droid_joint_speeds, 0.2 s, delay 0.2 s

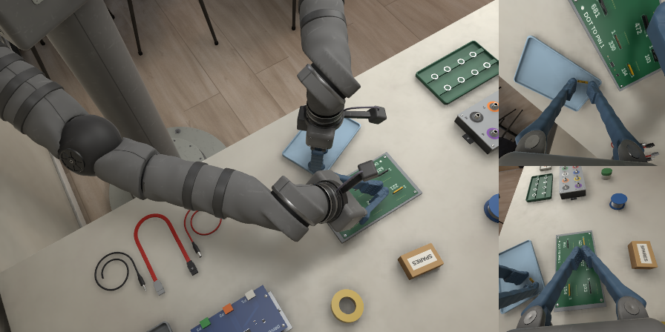R joints 58 0 -36 38 -129 68 -78, 755 62 59, 31 70 -65, 93 -36 5, 0. L joints 73 17 -85 68 -136 101 45, 615 78 24, 0 -1 -100, 42 -91 0, 23. Camera 811 -296 811, -34 31 -89, 78 61 -9

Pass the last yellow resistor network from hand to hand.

[0.00, 0.00, 0.00, 0.00, 0.00, 0.00, 0.00, 1.00, 0.00, 0.00, 0.00, 0.01, 0.00, 0.00, 0.00, 0.81]
